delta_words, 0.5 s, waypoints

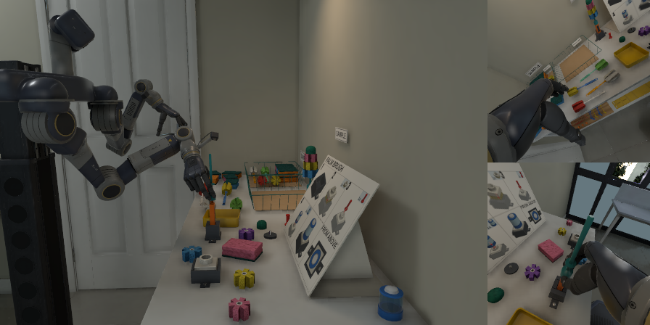R -111 297 1103, 41 91 -7, 0 -8 -100, 19, tips 14 31 124, 23 64 125, 6 65 125, -10 43 56, -22 42 51. L -325 134 1552, 0 100 0, -100 0 -3, 96, tips 15 12 123, 21 -106 124, 4 -106 125, -13 -107 122, -28 -104 102. Base. Camera 1204, 0 17 99, 100 2 0

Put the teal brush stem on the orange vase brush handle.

R right 1 down 1 away 2 cw 31 close 15t502518494i498489496m500492497r500500500l501500500 L right 0 B500500500
